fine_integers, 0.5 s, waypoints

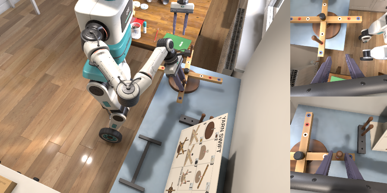R 487 -188 960, 46 -8 -88, -17 -99 0, 39. L 411 174 1014, 5 -36 -93, -99 -12 0, 48. Base. Camera 437 -902 1810, -12 57 -81, 98 22 1
48667,-18848,96025,29975,-2587,7435,3949,41059,17385,101428,21475,-19081,4055,4764,0,0,0

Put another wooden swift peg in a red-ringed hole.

46544,-18739,101813,30067,-2228,7495,3649,41031,17388,101460,21474,-19082,4059,4765,-5,-1,-1
